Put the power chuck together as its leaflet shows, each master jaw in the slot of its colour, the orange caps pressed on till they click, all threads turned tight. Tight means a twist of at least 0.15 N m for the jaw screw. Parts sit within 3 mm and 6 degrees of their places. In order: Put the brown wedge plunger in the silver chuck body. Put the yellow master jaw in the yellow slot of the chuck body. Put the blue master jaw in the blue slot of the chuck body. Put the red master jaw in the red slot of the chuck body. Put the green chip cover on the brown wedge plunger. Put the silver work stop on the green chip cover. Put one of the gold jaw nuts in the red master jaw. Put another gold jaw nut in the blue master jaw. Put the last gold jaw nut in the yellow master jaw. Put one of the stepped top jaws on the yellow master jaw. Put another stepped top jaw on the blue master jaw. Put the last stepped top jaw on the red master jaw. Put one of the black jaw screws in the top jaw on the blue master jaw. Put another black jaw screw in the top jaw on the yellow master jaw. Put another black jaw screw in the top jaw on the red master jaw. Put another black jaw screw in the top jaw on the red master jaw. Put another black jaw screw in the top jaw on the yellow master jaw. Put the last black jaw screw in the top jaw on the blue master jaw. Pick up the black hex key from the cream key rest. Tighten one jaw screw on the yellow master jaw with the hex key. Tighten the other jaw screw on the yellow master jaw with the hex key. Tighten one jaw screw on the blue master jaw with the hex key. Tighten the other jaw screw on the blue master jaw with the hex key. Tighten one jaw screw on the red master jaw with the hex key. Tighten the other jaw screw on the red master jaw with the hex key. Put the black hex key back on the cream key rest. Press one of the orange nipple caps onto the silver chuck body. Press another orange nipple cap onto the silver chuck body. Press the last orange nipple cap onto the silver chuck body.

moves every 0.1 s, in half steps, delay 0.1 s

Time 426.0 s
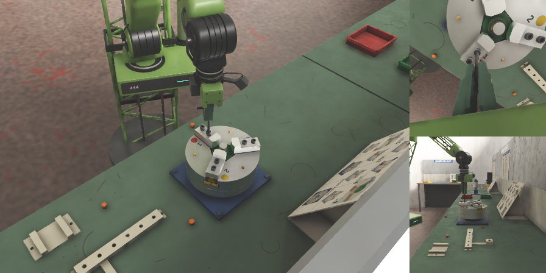C546 R504665423500600500509500400006e466540513

R502500502500580500500
R502500502500580500500
R502500502500582500500
R502500502500582500500
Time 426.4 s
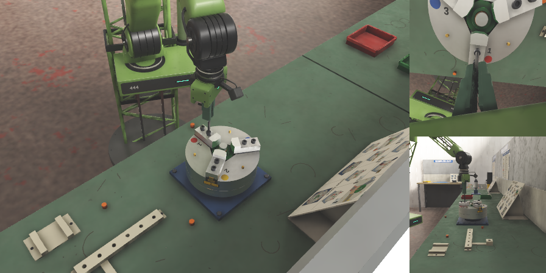C546 R505665424500600500451500413006e466540514

R504500503500582500500
R504500501500580498500
R504500501500580498500
R502500500500582500500
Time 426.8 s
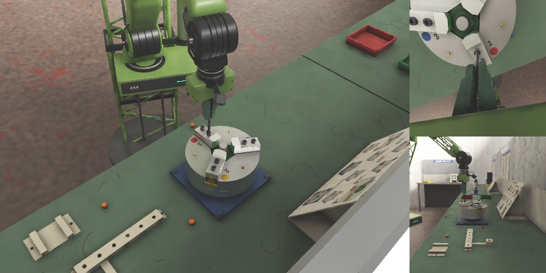C546 R505665424500600500410500456006e466540514

R504500501500582500500
R504500499500582500500
R502500498500582500500
R502500498500580500500
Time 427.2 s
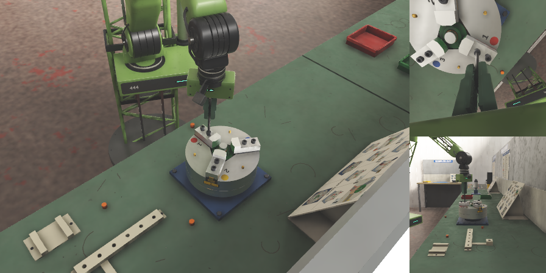C546 R506665424500600500401500516006e466540514

R502500498498580500500
R502500498498582500500
R503500496500582500500
R503500496500582500500
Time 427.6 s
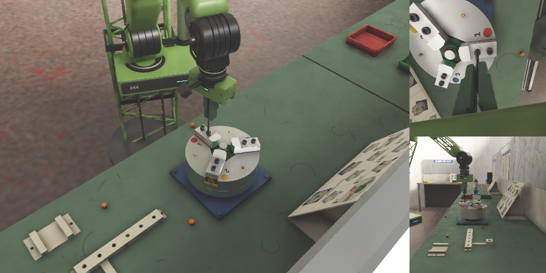C546 R506665424500600500428500569006e467540514

R503500496500580500500
R500500498498580500500
R501500496498582500500
R501500496498582500500
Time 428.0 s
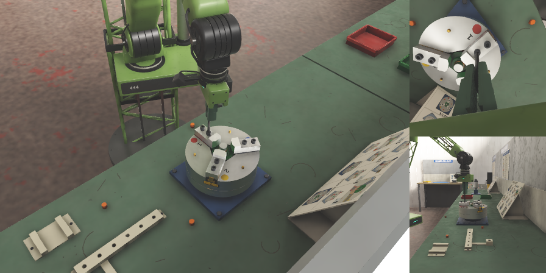C546 R506665423500600500480500598006e467540513

R499500496500582500500
R498500498500582498500
R498500498498580498500
R498500498498580500500
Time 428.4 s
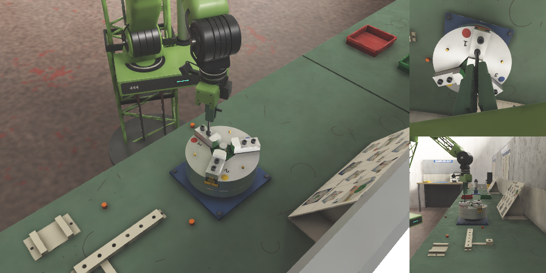C546 R506665423500600500540500592006e467540512

R498500498500582500500
R498498498500556500500
R500494500500516500500
R500488500500494500500
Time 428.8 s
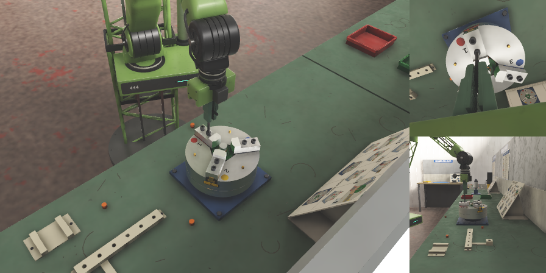C546 R506665422500600500581500559006e467540512

R500484500
R500490500500476500500
R502496502500446500500
R502500502500426500500
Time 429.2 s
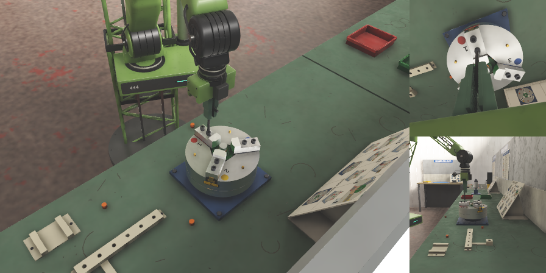C546 R506662422500600500576500566006e466540513

R502500502500420500500
R502500502500418500500
R502500502500418500500
R502500502500420500500
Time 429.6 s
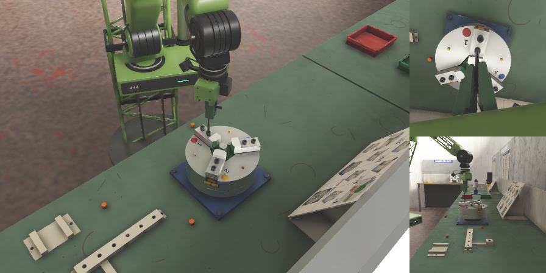C546 R506662423500600500528500596006e466540514

R500500502500420500500
R499500504500418500500
R499498504500418500500
R500500502500420500500
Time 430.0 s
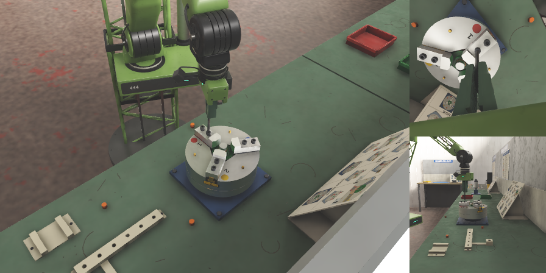C546 R506662423500600500468500595006e466539514

R498500502500420500500
R498500502500418500500
R498500502500418500500
R498500502500418500500
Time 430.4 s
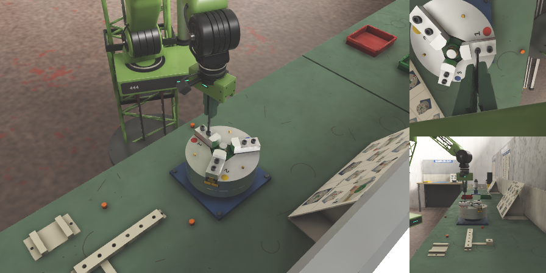C546 R506662424500600500420500560006e466539515

R498498502500420500500
R498498502500420500500
R498500500500418500500
R498500500500418500500
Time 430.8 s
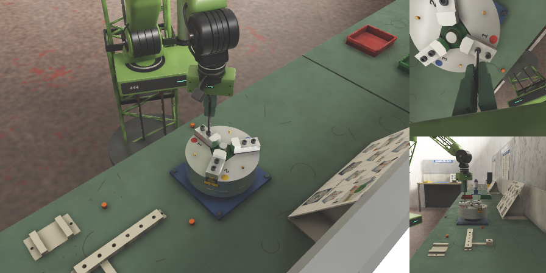C546 R506662424500600500400500504006e466539515

R496500499500418500500
R496500499500418500500
R498500498500420500500
R498500498500420500500
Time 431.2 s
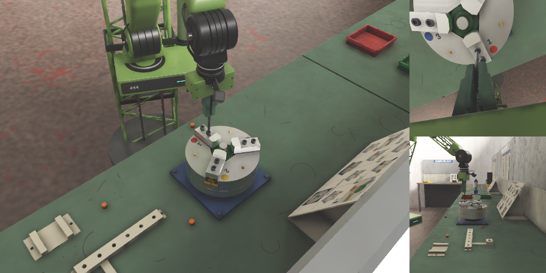C546 R505662424500600500416501445006e466539515

R498500498500418500500
R498500498500418500500
R498500498500420500500
R498500498498420500500
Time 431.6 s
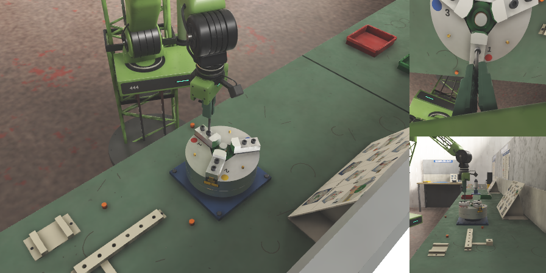C546 R505662424500600501462501407006e466539514

R498500498498418500500
R500500498500418500500
R500500498500418500500
R500500498500418500500
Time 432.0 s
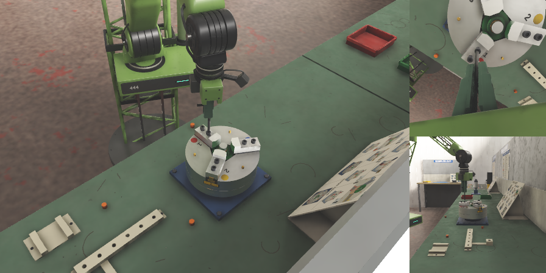C546 R504662423500600500522500402006e465539514

R500498498500420500500
R503500496500420500500
R502500498500418500500
R500502498500426500500
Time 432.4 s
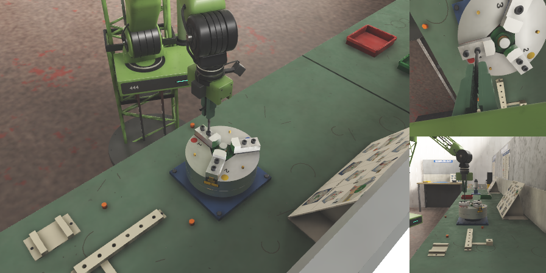C546 R505662423500600500573500432006e466539514

R500508498500456500500
R500512500
R500512500500498500500
R500510500
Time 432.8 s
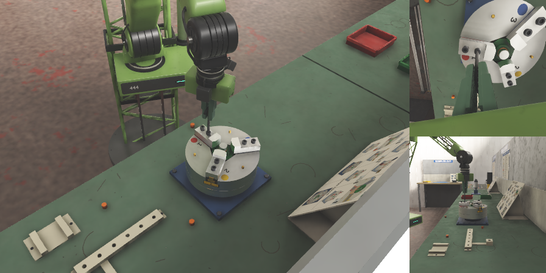C546 R505664422500600500592500461006e466540513

hold
hold
R500500500500506500500
R500500500500534500500
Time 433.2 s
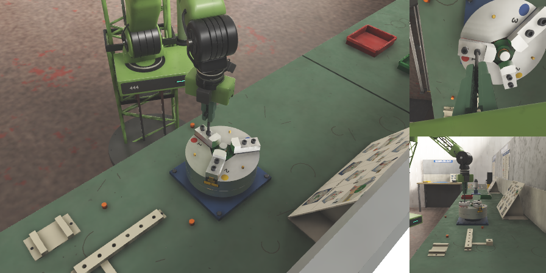C546 R505665422500600500592500461006e466540512

R498500502500566500500
R498500502500580500500
R500500502500582500500
R500500502500582500500
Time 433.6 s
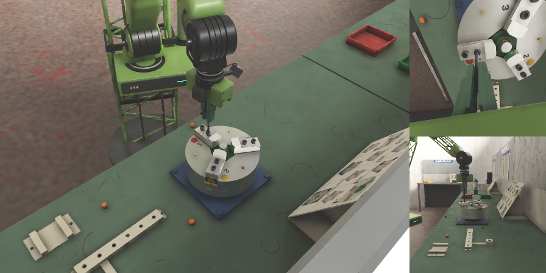C546 R504665423500600500570500428006e466540513

R499500504500580500500
R499500504500580500500
R499500504502582500500
R502500502502582500500
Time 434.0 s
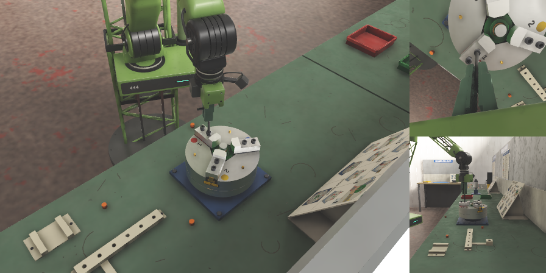C546 R504665423500600500517500401006e466540513

R502500502500580500500
R502500502500580500500
R502500502500580500500
R502500502500580500500
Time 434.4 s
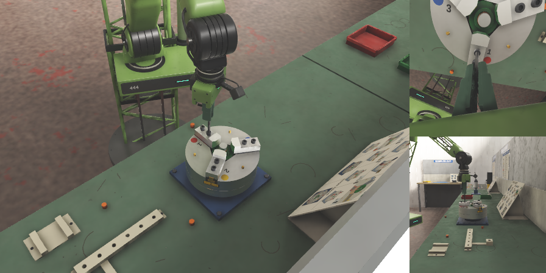C546 R505665424500600500458500409006e466540513

R502500502500582500500
R502500502500582498500
R504500501500580500500
R504500501500580500500
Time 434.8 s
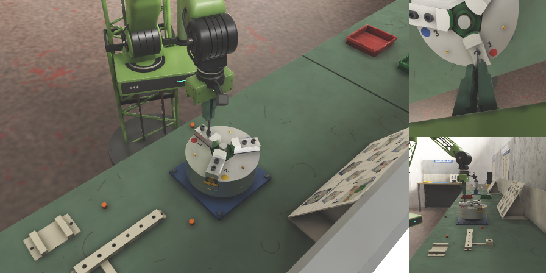C546 R505665424500600500414500449006e466540514

R504500501500580500500
R504500501498582498500
R504500499500582500500
R502500498500580500500
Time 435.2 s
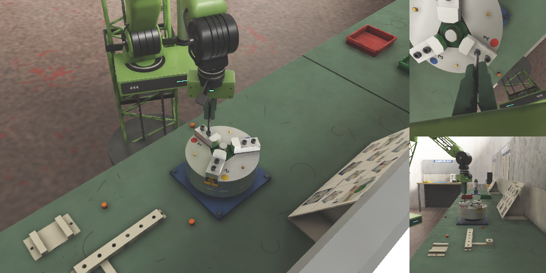C546 R506665424500600500400500507006e466540514

R503500496500580500500
R502500498498580498500
R503500496500582500500
R502500498500582500500
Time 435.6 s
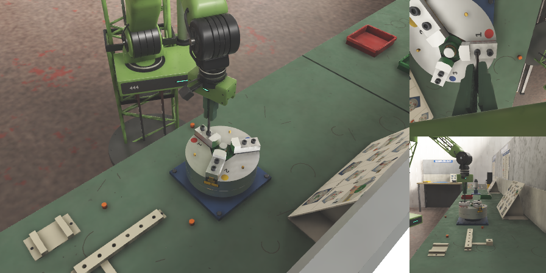C546 R506665424500600500422500562006e467540513

R503500496500580500500
R501500496498580500500
R501500496498580500500
R500500498500580500500
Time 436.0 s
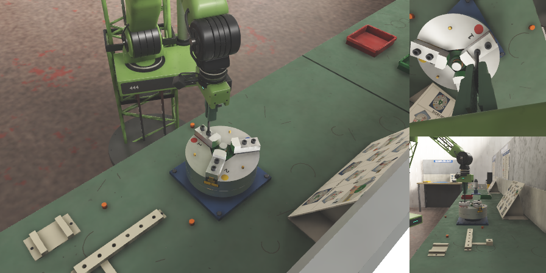C546 R506665423500600500471500596006e467540513

R500500498500582500500
R499500496500582500500
R498500498498580500500
R498500498500580500500
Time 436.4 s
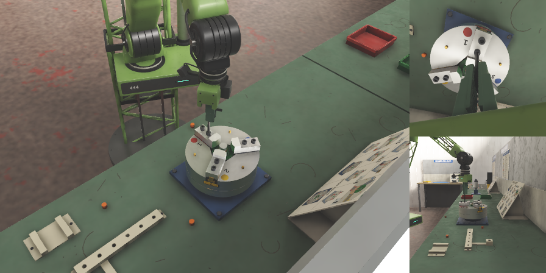C546 R506665423500600500531500595006e467540512

R498500498500582500500
R498500498500578500500
R498496500
R500492500500504500500
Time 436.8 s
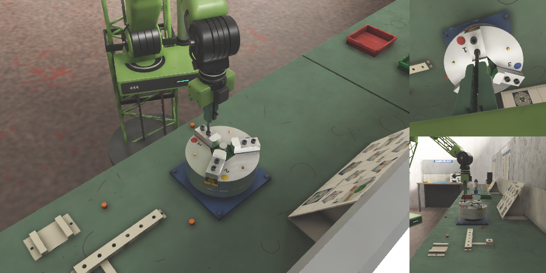C546 R506665422500600500579500562006e467540512

R500486500
R500486500500490500500
R500492500500466500500
R502498500500436500500
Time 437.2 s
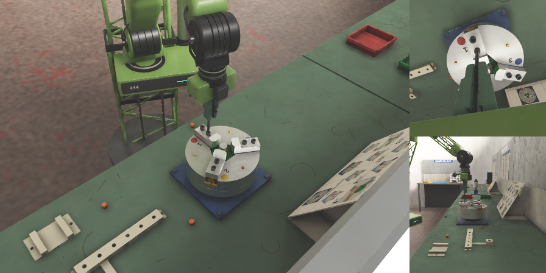C546 R506663422500600500579500562006e466540513

R502500502500422500500
R501500504500420500500
R502500502500420500500
R502500502500418500500
